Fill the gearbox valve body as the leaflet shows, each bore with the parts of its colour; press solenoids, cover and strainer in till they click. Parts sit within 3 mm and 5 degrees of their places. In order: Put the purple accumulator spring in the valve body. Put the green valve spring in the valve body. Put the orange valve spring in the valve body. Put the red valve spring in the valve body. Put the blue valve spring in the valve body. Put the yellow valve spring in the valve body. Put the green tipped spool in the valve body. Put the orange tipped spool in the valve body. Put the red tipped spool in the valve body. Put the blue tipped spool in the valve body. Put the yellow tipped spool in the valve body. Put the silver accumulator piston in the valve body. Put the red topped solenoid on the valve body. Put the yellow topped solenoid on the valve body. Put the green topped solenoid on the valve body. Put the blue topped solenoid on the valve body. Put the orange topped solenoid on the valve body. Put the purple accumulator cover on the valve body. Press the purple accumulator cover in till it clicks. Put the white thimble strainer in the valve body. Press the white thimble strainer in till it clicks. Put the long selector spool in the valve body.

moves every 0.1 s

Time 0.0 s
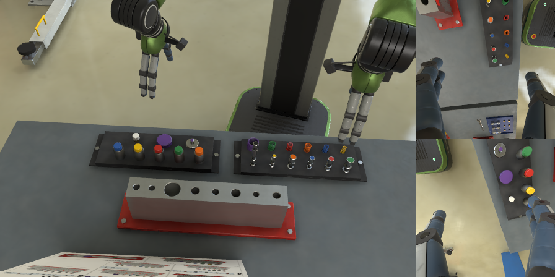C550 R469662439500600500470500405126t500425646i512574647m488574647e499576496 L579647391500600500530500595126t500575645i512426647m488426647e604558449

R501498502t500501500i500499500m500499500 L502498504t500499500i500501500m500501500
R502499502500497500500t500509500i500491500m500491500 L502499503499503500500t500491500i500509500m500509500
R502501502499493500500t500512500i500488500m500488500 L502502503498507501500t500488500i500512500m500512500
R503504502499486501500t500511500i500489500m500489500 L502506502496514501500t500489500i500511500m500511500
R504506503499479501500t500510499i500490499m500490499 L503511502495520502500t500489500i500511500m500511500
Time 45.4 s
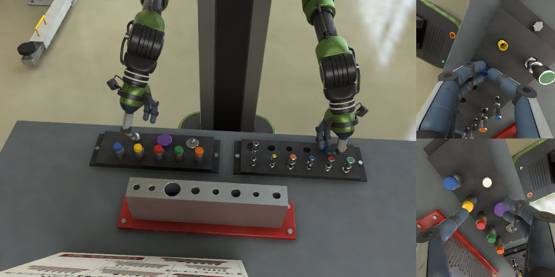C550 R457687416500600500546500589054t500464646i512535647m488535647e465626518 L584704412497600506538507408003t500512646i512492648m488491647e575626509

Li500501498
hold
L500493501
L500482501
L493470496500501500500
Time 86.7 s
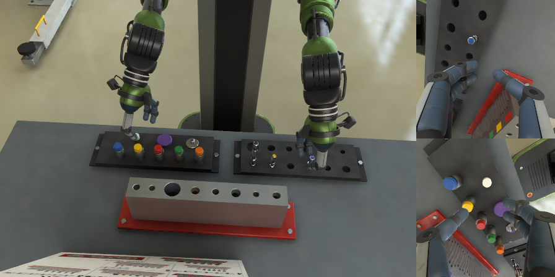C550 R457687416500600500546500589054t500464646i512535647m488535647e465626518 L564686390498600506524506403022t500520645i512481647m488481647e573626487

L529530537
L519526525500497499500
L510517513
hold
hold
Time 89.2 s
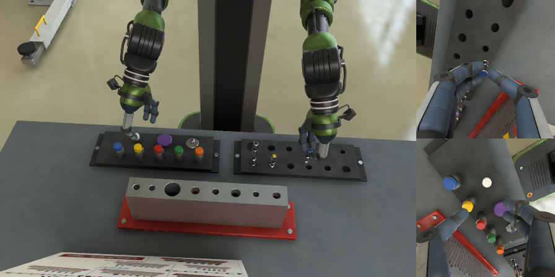C550 R457687416500600500546500589054t500464646i512535647m488535647e465626518 L564685395498600506526506404004t500511645i512490646m488490646e575627495

L450463473501505500500
L446468471501505500500
L444471471500506500500
L443473471500506501500
L443476471500506501500
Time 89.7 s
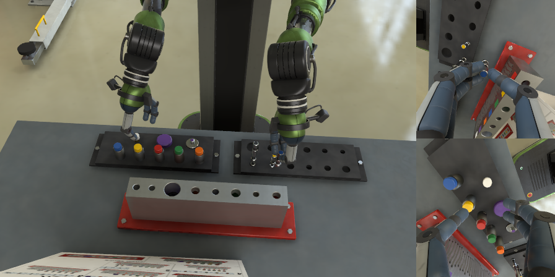C550 R457687416500600500546500589054t500464646i512535647m488535647e465626518 L544674384499600507519507402004t500511645i512490646m488490646e569624479

L443478470500506501500
L442481469500506500500
L441483469500506500500
L442487469499505501500
L443492470499504501500
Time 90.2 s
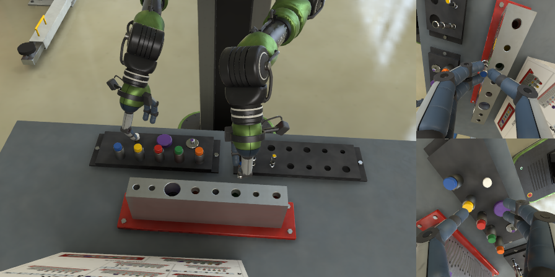C550 R457687416500600500546500589054t500464646i512535647m488535647e465626518 L518666369500600507510507401004t500511645i512490646m488490646e557617461

L452499475499503501500
L465507482
L480510491
L492507496500501501500
hold
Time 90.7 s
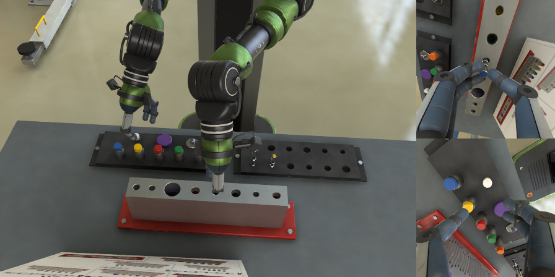C550 R457687416500600500546500589054t500464646i512535647m488535647e465626518 L506669362499600507508507401004t500511645i512490646m488490646e548610451

L501500501
hold
L500499501499500500500
L500499501
hold
hold
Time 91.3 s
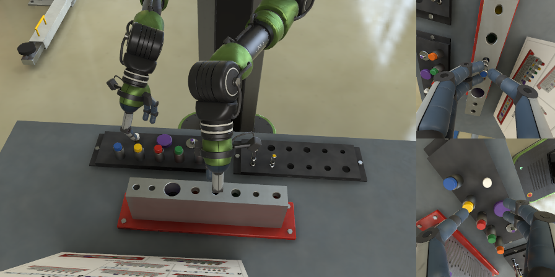C550 R457687416500600500546500589054t500464646i512535647m488535647e465626518 L506669362499600506508506400004t500511645i512490646m488490646e548610451

L501501501500500499500
L501502501499500498500
L501504501
L500506500
L501512501
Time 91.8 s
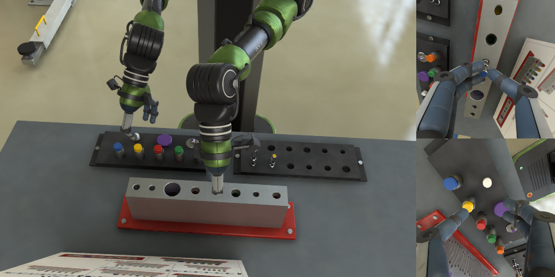C550 R457687416500600500546500589054t500464646i512535647m488535647e465626518 L506671362501600506508506400004t500511645i512490646m488490646e548610451

L501516501
L501519501
L501518501
L501513501
hold
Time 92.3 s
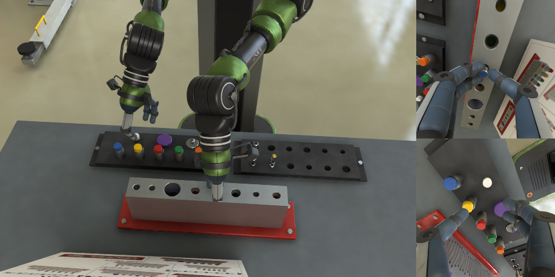C550 R457687416500600500546500589054t500464646i512535647m488535647e465626518 L506678362501600506508506400004t500511645i512490646m488490646e547609450

hold
hold
Lt500498499
L500500501t500499500i500501500m500501500
Lt500501500i500499500m500499500
Lt500502500i500498500m500498500
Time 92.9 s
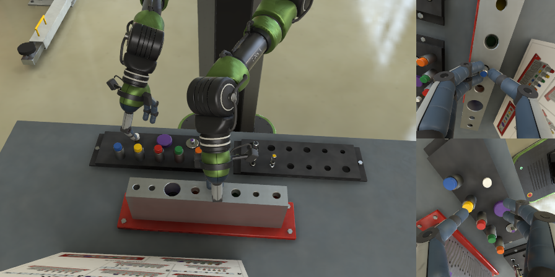C550 R457687416500600500546500589054t500464646i512535647m488535647e465626518 L506678362501600506508506400005t500512645i512489647m488490646e547609450

Lt500504500i500496500m500496500
L501499501t500505500i500495500m500495500
Lt500506500i500494500m500494500
Lm500495500
hold
